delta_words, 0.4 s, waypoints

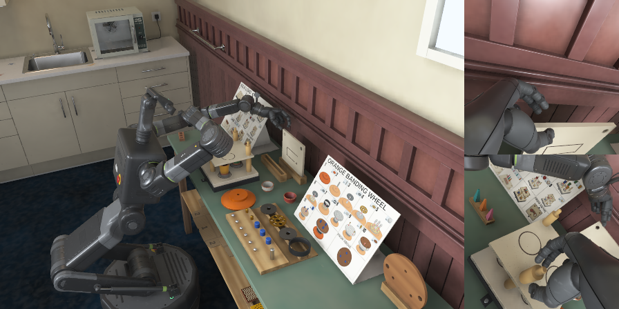R -142 924 1662, 1 100 0, 69 -1 72, 33, tips 15 23 124, 24 71 126, 6 71 125, -10 40 66, -22 39 60. L 221 893 1766, 46 57 -68, -86 9 -50, 31, tips 15 -23 124, 24 -70 125, 6 -70 125, -10 -40 66, -21 -39 59. Base. Camera 1120, -2 51 86, 100 4 0

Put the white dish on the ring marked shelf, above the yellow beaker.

R right 45 up 6 near 38 cw 1 open 22t500487500i500513500m500513500r500500500l500500499 L right 0 open 1t500500500m500500500r500500500l500500500 B500500500
